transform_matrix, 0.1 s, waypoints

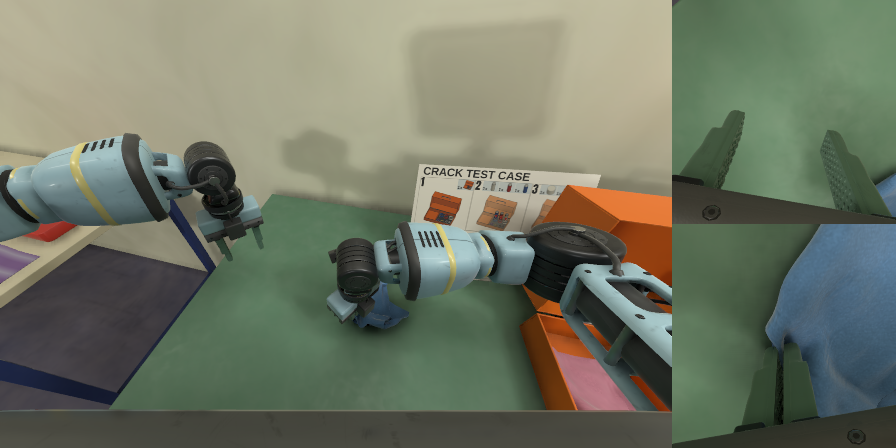R 387 -39 22, 4 -2 -100, 66 -75 4, 2. L 480 212 149, -1 0 -100, 51 -86 -1, 60. Base. Head 0 44. Camera 148 0 550, 72 0 -70, 0 -100 0
right matrix: 0.748 0.662 0.044 0.387 0.663 -0.748 -0.020 -0.039 0.020 0.044 -0.999 0.022; gripper: 0.002
left matrix: 0.862 0.508 -0.005 0.480 0.508 -0.862 0.003 0.212 -0.003 -0.006 -1.000 0.149; gripper: 0.060
base: 0.000 0.000 0.000
head: 0.001 0.769

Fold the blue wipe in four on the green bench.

right matrix: 0.749 0.661 0.047 0.388 0.662 -0.749 -0.018 -0.040 0.023 0.045 -0.999 0.038; gripper: 0.003
left matrix: 0.862 0.508 -0.005 0.479 0.508 -0.862 0.004 0.212 -0.003 -0.006 -1.000 0.148
head: 0.001 0.770
